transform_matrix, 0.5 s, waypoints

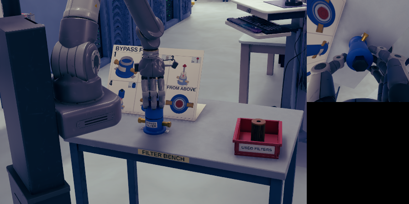R 440 213 127, -2 -3 -100, -46 -89 3, 64, tips 0 -41 175, 30 37 178, 0 47 178, -30 33 177. Base. Camera -388 -1175 768, 48 80 -37, 85 -53 -3
matrix: 0.887 -0.461 -0.016 0.440 -0.462 -0.887 -0.029 0.213 -0.001 0.033 -0.999 0.127; gripper: 0.064; thumb: 0.000 -0.041 0.175; index: 0.030 0.037 0.178; middle: 0.000 0.047 0.178; ring: -0.030 0.033 0.177
base: 0.000 0.000 0.000

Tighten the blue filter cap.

matrix: 0.814 -0.580 -0.016 0.441 -0.580 -0.814 -0.027 0.213 0.002 0.031 -1.000 0.127; gripper: 0.069; thumb: 0.000 -0.043 0.175; index: 0.030 0.040 0.178; middle: 0.000 0.050 0.178; ring: -0.030 0.036 0.177
